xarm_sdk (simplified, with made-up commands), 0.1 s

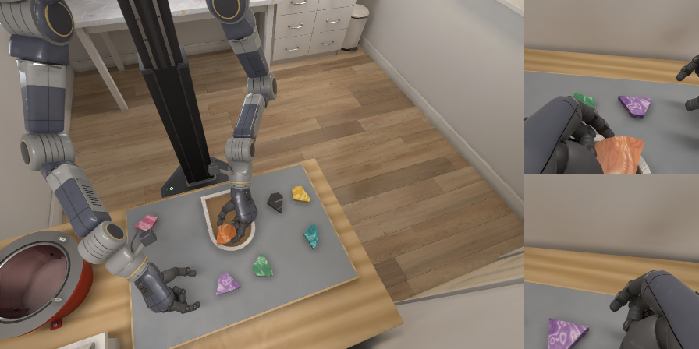R 638 -64 78, 4 64 -77, 100 -6 0, 38, tips 15 10 125, 15 84 125, 6 43 74, -10 40 66, -22 39 60. L 515 55 65, 22 -58 -78, -93 -35 0, 33, tips 16 -14 124, 15 -78 125, 6 -45 65, -10 -41 58, -22 -41 52. Base. Camera 770 44 763, -49 21 -85, 33 94 4
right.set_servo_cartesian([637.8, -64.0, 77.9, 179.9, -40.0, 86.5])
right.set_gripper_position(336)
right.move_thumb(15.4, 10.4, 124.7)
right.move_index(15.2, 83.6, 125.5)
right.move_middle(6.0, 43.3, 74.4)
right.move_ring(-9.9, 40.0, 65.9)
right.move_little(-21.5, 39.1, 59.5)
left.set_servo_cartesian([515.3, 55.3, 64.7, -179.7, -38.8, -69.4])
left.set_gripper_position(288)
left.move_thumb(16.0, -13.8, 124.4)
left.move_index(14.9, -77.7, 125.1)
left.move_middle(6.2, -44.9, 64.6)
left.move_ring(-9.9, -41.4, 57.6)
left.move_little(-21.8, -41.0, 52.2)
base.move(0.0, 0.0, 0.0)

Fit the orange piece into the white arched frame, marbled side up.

right.set_servo_cartesian([637.8, -63.9, 77.8, 179.9, -40.0, 86.5])
right.set_gripper_position(339)
right.move_thumb(15.4, 10.2, 124.7)
right.move_index(15.2, 83.8, 125.5)
right.move_middle(6.0, 43.7, 73.9)
right.move_ring(-9.9, 40.0, 65.3)
right.move_little(-21.3, 39.1, 59.6)
left.set_servo_cartesian([521.5, 87.6, 61.2, -179.8, -38.7, -61.8])
left.set_gripper_position(153)
left.move_thumb(15.8, -20.8, 123.5)
left.move_index(16.2, -71.2, 124.4)
left.move_middle(6.3, -45.0, 64.6)
left.move_ring(-10.7, -42.1, 56.9)
left.move_little(-21.1, -40.2, 52.8)
